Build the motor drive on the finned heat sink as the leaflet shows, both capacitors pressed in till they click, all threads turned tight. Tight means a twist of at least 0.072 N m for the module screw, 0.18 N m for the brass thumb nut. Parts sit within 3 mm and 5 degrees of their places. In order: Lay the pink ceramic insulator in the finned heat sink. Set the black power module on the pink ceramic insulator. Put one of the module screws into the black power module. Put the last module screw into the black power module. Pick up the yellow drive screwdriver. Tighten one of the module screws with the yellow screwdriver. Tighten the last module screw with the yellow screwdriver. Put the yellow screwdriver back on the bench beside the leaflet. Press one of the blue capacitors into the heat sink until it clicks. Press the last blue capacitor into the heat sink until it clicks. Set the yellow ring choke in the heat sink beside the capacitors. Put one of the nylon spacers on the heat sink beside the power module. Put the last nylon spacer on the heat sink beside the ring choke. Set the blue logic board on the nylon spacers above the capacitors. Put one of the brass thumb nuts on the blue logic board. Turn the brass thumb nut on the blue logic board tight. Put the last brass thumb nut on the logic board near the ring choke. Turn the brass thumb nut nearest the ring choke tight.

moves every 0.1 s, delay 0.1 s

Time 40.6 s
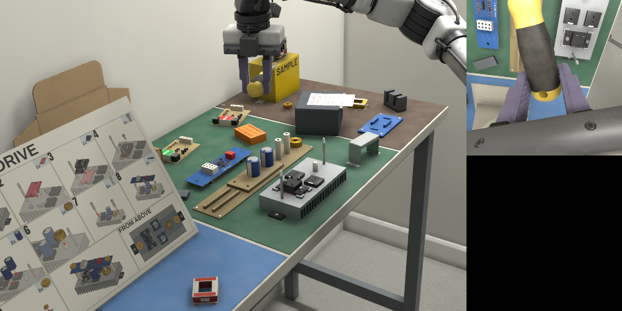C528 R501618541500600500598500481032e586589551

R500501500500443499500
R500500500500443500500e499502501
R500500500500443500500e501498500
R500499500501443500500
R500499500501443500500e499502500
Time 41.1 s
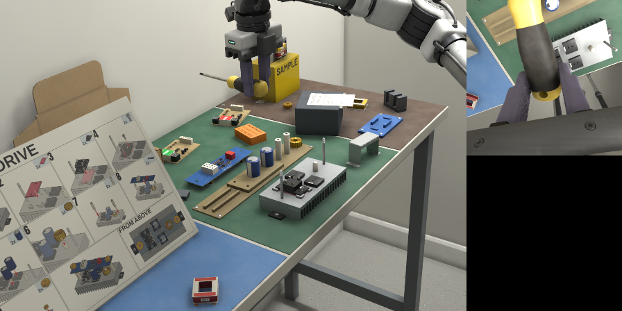C528 R501618541500600500567500574032e585590551

R499500500500442500500e501499499
R500500500500442500500
R500499500500443500500e501498500
R500500500501446500500e501496499
R500501501504462499500
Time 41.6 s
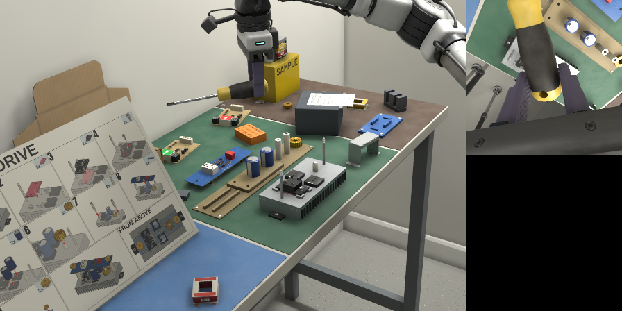C528 R501618541500600500472500596032e585591551

R501503502508478498500
R501504504515484496500
R500505506521483495500
R500506506524481494500
R500505506524479494500
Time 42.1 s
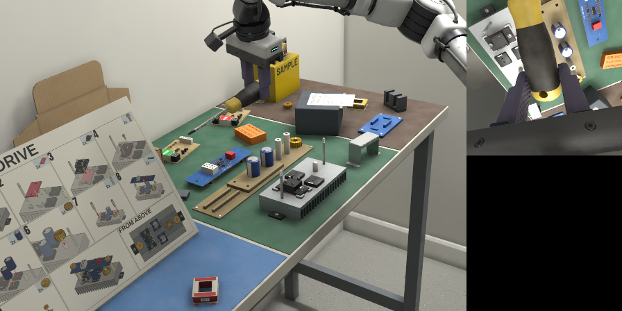C528 R501620542503598520431487571032e584587549

R500505506524479494500e501491496
R499504506525479495500e501494498
R498504505525479495500
R498504505524480494500
R498504504524480494500
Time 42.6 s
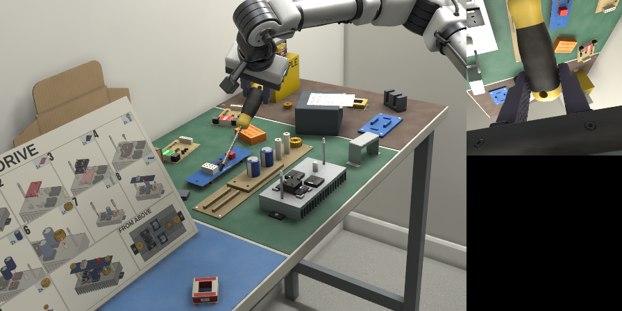C528 R501622545497579561409473531032e585582547

R497503503524479494500e505501502
R497503503524479494500e505507505
R497503503524479494500e506511508
R496503502524479494500e508512509
R496503500524479495500e510511509
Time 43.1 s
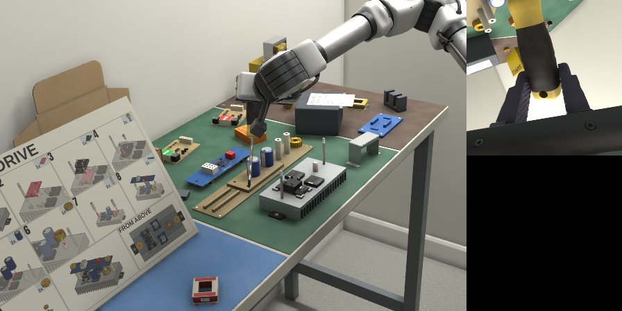C528 R499624547476548584403480484032e587581548

R496507500522481495500e510503504
R497509500519484496500e509502504
R498512500512490497500e504506504
R499513500506495499500
R499509500
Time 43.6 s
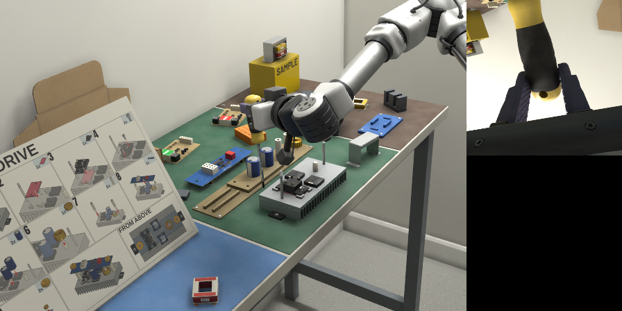C528 R498628547453521586412499452032e591585550

hold
hold
hold
R501502500500500499509
R501504500
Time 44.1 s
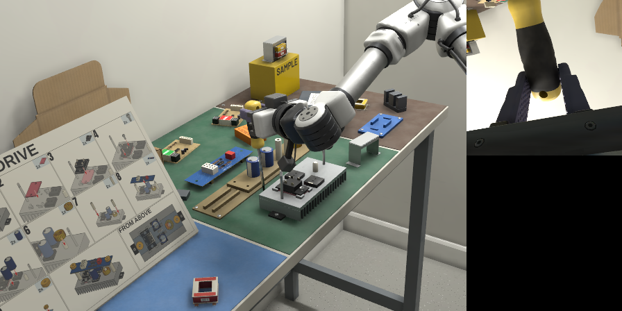C528 R497630547452519585413500451032e590586551

R501507499
R500508499
R500508499
R501509500
R501510500496500498509
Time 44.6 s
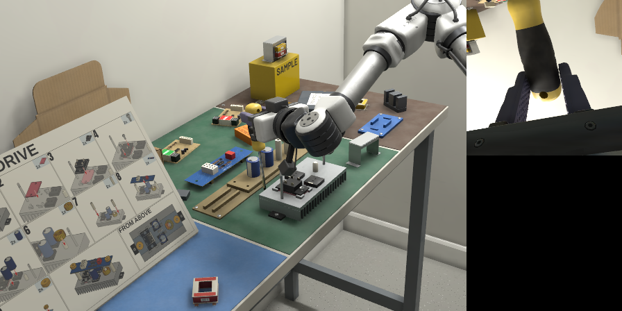C528 R498632547452518586413500451033e589587551

R501509499493500496500
R501506498490500494500
R501505498486500492500
R502505498484500491500e513505506
R501504497483500491500e511514509
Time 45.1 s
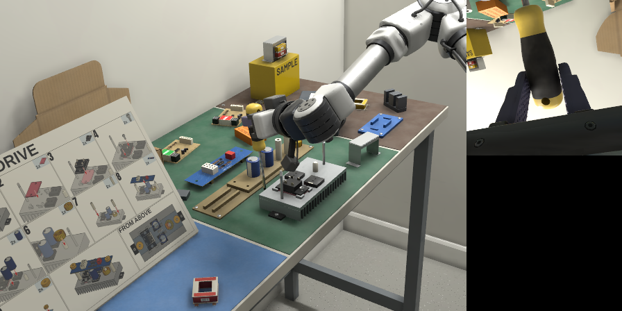C528 R498635546454535582413500451033e592587552

R501503497483500490500e507522510
R502503497483500490509
R502502497484500491500
R502501497484500491500
R502502496484500491497e499507502
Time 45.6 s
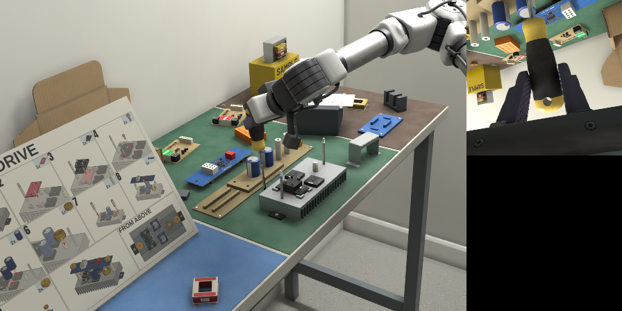C528 R499636545461562568413500450032e596594555

R502502496484500491496
R502502496484500491509e498501500
R502501495483500491500e497500499
R502501495483500490500
R502501496483500490500
